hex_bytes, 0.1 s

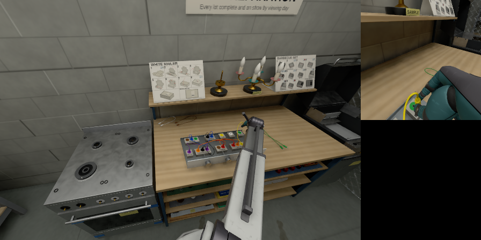R 491 653 772, -28 83 48, 86 -1 51, 0, tips 12 41 122, 16 62 122, 7 33 71, -8 29 64, -17 31 57. Base. Camera 826, 0 61 79, 100 0 0

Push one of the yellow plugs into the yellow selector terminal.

6DE78D7A5800800800FFF80180E7F37FF7F77F4800800800800800800800800800800800800
